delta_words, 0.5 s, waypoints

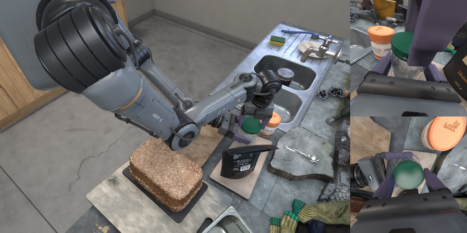R 304 685 574, 0 100 0, 99 0 -15, 79. L 303 744 574, 92 26 -28, -29 0 -96, 81. Base. Camera 817, 0 74 67, 100 0 0

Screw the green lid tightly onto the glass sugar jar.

R down 4 near 1 cw 54 close 10 L right 0 tipaway 0 close 10 B500500500
